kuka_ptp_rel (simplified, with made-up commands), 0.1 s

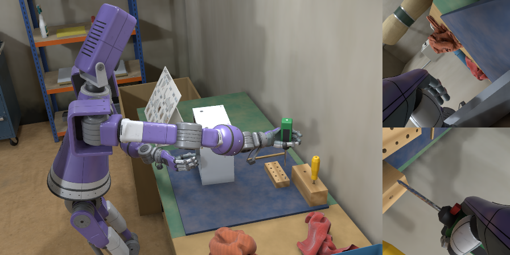R joints 98 17 -121 50 -21 -33 45, 784 -164 1071, 85 -52 -6, 52 85 -8, 0, tips 16 46 120, 20 59 121, 4 47 122, -12 61 122. L joints 18 32 -61 116 -90 -23 14, 384 -35 988, 99 -8 14, 8 100 0, 46, tips 15 -16 124, 21 -77 125, 4 -78 125, -12 -77 122. Torso joints 512. Base. Camera 134 -1541 1999, 14 86 -49, 98 -20 -6

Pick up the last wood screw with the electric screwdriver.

R: PTP_REL {A1 -2.36, A2 -1.47, A3 1.14, A4 -4.09, A5 -3.26, A6 1.29, A7 2.34}
L: PTP_REL {A1 -0.01, A2 -0.03, A3 -0.03, A4 -0.07, A5 -0.05, A6 -0.02, A7 0.06}
L: GRIP(46.2)
